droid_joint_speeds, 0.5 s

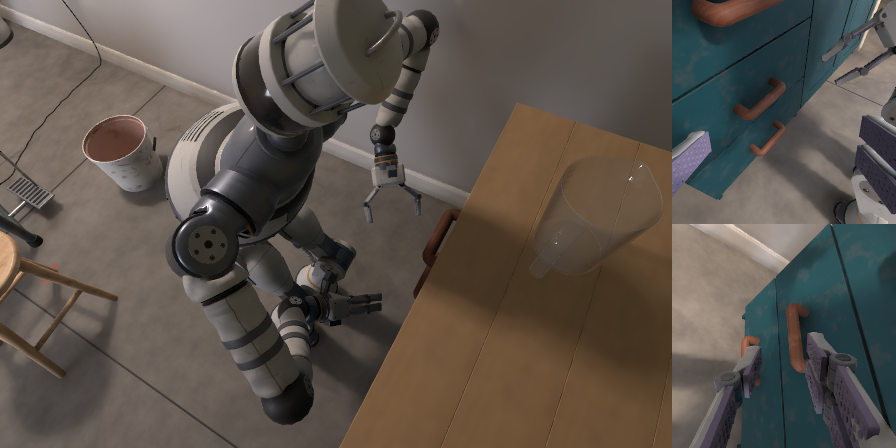R joints 83 25 35 112 132 -64 -116, 249 -9 148, 51 66 -55, 77 -7 63, 41. L joints 91 79 30 123 82 -37 -47, 212 207 214, 51 -66 -55, -79 -61 0, 120. Torso joints 314. Camera 438 -368 1220, -31 41 -86, 86 50 -6

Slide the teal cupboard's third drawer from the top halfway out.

[-0.05, -0.51, 0.18, -0.84, 0.49, 0.37, -0.03, 0.66, 0.00, 0.00, 0.00, 0.00, 0.00, 0.00, 0.00, 0.00, 0.000]
